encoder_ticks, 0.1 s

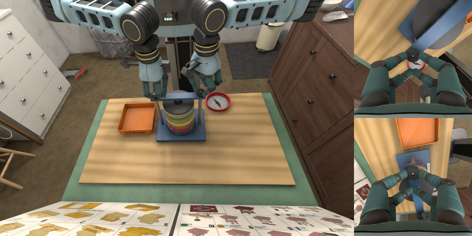R joints 109 27 -101 94 -74 86 74, 471 -71 1021, 0 0 -100, -99 16 0, 18, tips 18 -17 130, 19 17 130, -19 5 126, -19 -5 126. L joints 95 31 -85 99 -84 97 -65, 456 80 1021, 0 0 -100, -70 -71 0, 19, tips 19 17 130, 19 -17 130, -19 -5 126, -19 5 126. Torso joints 689. Base. Camera 853 37 1404, -58 -9 -81, -3 100 -9
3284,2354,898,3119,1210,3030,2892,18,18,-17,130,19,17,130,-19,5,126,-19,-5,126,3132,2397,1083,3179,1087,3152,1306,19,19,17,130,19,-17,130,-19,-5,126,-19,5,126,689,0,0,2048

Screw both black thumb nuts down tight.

3293,2351,885,3110,1216,3022,3072,4,19,6,119,19,-17,111,-19,-16,112,-19,16,112,3127,2399,1089,3170,1082,3157,1123,4,18,-6,119,19,18,110,-19,15,113,-19,-15,113,689,0,0,2048
